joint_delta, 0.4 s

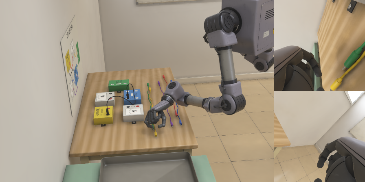R joints 1 14 131 0 -84 14, 469 -341 210, 20 -8 -98, 97 -15 21, 11, tips 16 28 108, 23 65 109, 5 44 74, -11 40 66, -27 38 59. L joints -24 6 106 -54 -90 53, 214 457 40, -46 46 -76, -53 -83 -19, 10, tips 15 -29 108, 22 -64 110, 5 -44 74, -11 -40 66, -27 -38 60. Torso joints 599. Base. Camera -792 1485 918, 67 -61 -42, -69 -72 -6

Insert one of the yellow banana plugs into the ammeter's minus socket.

R500500500500500500500t500499500i501500500m500500500r500500500l500500499 L541477369414502521499t500499500i499500500m500500500r500500500l500500500 B500500500
